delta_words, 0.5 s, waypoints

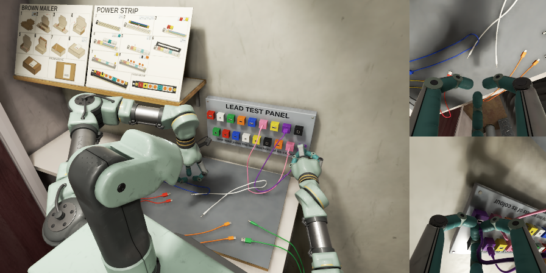R 320 624 798, 19 2 98, -98 -11 19, 4, tips 0 -10 133, 3 12 131, -8 0 130. L -87 657 714, -1 100 0, 94 0 -35, 20, tips 0 18 133, 15 -9 132, -16 -9 132. Base. Camera 799, -3 56 83, 100 6 0

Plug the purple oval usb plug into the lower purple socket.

R right 3 away 7 tipaway 0 close 4t500500501i495485493m513511495 L right 0 close 1t500500500i500500500m500499500 B500500500
